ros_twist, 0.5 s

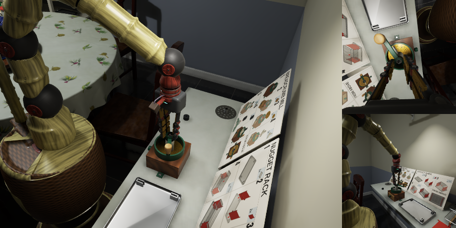R 300 -376 1018, 1 -4 -100, -20 98 -4, 28. Base. Camera -180 -825 1682, 55 51 -66, 71 -70 5

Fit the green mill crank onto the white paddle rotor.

twist: {linear: {x: 0.002, y: -0.001, z: -0.016}, angular: {x: 0.07, y: 0.02, z: 0.00}}
gripper: {position: 0.044}
cmd_vel: {linear: {x: 0.000, y: 0.000}, angular: {z: 0.000}}
